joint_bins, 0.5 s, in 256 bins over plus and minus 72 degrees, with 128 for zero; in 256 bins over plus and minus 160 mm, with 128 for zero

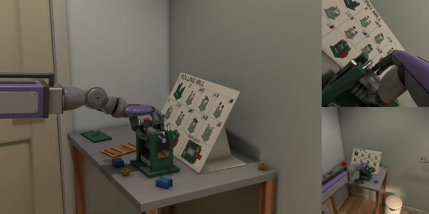R joints -1 85 23 -13 -22 4, 740 9 123, 44 -14 -89, 90 8 43, 44, tips 15 19 122, 24 79 123, 6 78 123, -9 31 78, -18 32 69. Torso joints 618. Base. Camera 265 -1266 555, 36 90 -25, 93 -37 -1

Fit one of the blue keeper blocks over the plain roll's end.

130 144 126 149 99 115 75 129 134 126 128 122 127 128 122 127 128 127 125 128 128 126 128 128 128 128
